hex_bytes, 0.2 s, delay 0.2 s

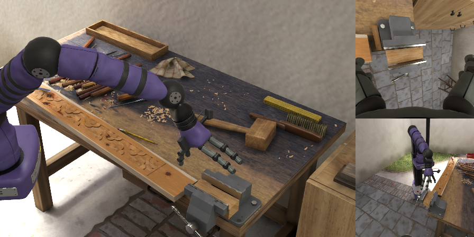R 101 998 1183, 45 89 -9, 67 -40 -63, 126, tips 19 -101 127, 18 101 129, -18 101 129, -18 -101 130. Camera 1204, 0 58 82, 100 -1 0

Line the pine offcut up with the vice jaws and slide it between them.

8097B77666EC8B17E6000800800800800800800800800800800800800
